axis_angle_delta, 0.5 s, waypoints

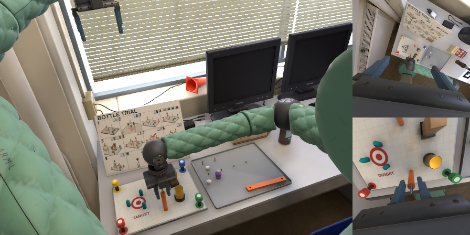R 682 69 841, 0 0 -100, -14 -99 0, 31. L 897 106 1414, 0 0 -100, 0 -100 0, 110. Base. Camera 67 251 1585, 77 -34 -54, -46 -88 -10

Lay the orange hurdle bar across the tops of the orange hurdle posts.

right position: -0.5 -1.6 7.5; rotation: 0.68 -0.73 0.01 0.3
left position: 0.0 0.0 0.0; rotation: 0.17 -0.98 0.05 0.1
base: 0.0 0.0 0.0
